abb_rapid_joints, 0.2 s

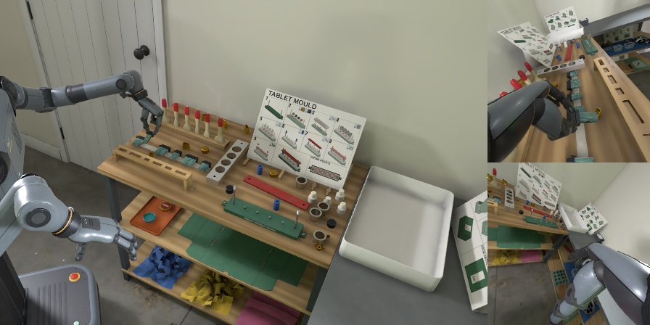R joints -28 66 67 130 89 -96 13, 355 -492 336, 0 0 -100, 100 0 0, 96, tips 17 -13 122, 29 106 123, 6 107 125, -18 107 121. L joints 17 50 -7 104 74 -75 1, 570 280 94, -18 -27 -95, -89 45 4, 5, tips 16 -31 123, 25 -62 125, 6 -45 65, -13 -42 58. Torso joints 627. Base. Camera 414 -1166 1161, 28 71 -65, 95 -32 7
T_ROB_R: MoveAbsJ [-27.6,65.7,66.6,129.5,88.6,-96.1,12.6], vmax, fine, tool0;
T_ROB_R: g_MoveTo 96.0;
T_ROB_R: Set_thumb [16.8,-12.7,121.9];
T_ROB_R: Set_index [29.1,106.0,123.5];
T_ROB_R: Set_middle [5.6,107.0,124.6];
T_ROB_R: Set_ring [-18.0,106.8,121.1];
T_ROB_L: MoveAbsJ [17.2,50.0,-7.0,103.5,73.6,-74.9,1.3], vmax, fine, tool0;
T_ROB_L: g_MoveTo 5.3;
T_ROB_L: Set_thumb [15.7,-31.5,123.4];
T_ROB_L: Set_index [24.8,-61.8,124.9];
T_ROB_L: Set_middle [5.6,-44.9,64.7];
T_ROB_L: Set_ring [-13.4,-41.7,57.6];
Set_torso [626.5];
Set_base [0.0,0.0,0.0];

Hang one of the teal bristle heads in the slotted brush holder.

T_ROB_L: MoveAbsJ [13.4,51.8,-11.2,117.4,57.5,-70.2,8.6], vmax, fine, tool0;
T_ROB_L: g_MoveTo 0.0;
T_ROB_L: Set_thumb [18.7,-44.5,119.5];
T_ROB_L: Set_index [23.8,-48.8,119.9];
T_ROB_L: Set_middle [5.6,-45.0,64.4];
T_ROB_L: Set_ring [-13.3,-41.8,57.1];
